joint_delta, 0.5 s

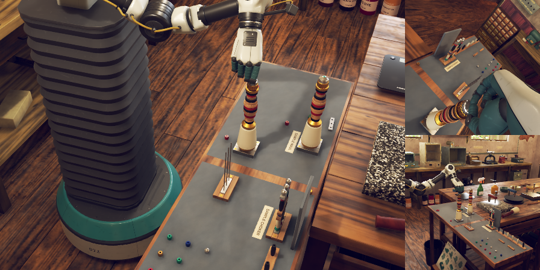R joints 52 -8 63 -44 -106 70, 596 -264 1108, 1 0 -100, 18 -98 0, 0, tips 17 40 104, 20 51 105, 6 44 69, -10 40 61, -21 40 55. Torso joints 451. Base. Camera 778 -1330 1895, -21 71 -67, 96 29 1

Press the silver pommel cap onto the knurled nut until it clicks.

R510498501495488491518t500483503i497519503m500499505r500500504l500499504 B500500500
